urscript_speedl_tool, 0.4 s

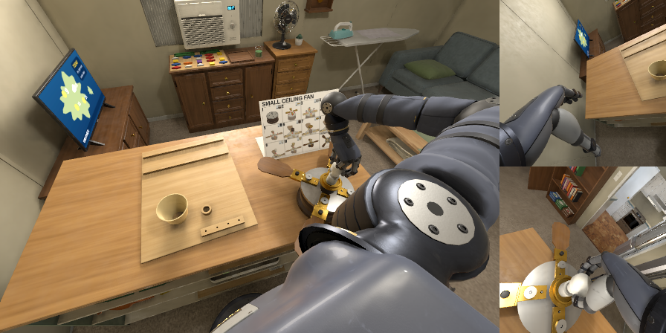R 315 520 427, -3 100 0, 57 2 -82, 39, tips 14 18 124, 24 72 125, 5 73 125, -10 43 56, -22 42 51. L -465 278 -37, 0 100 0, 64 0 -77, 96, tips 15 12 123, 21 -106 124, 4 -106 125, -13 -107 122, -28 -104 102. Base. Head -40 50. Camera 762, 0 77 64, 100 0 0

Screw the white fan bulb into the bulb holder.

speedl(in_tool([-0.002, 0.003, 0.001, 0.05, 0.02, 1.82]), a=5) # right
rq_move(191) # right
set_thumb([0.000, 0.000, 0.000]) # right
set_index([0.000, 0.000, 0.000]) # right
set_middle([0.000, 0.000, 0.000]) # right
set_ring([0.000, 0.000, 0.000]) # right
set_little([0.000, 0.000, 0.000]) # right
speedl(in_tool([0.000, 0.000, 0.000, 0.00, 0.00, 0.00]), a=5) # left
rq_move(0) # left
set_thumb([0.000, 0.000, 0.000]) # left
set_index([0.000, 0.000, 0.000]) # left
set_middle([0.000, 0.000, 0.000]) # left
set_ring([0.000, 0.000, 0.000]) # left
set_little([0.000, 0.000, 0.000]) # left
set_base([0.000, 0.000, 0.000])
set_head([0.00, 0.00])
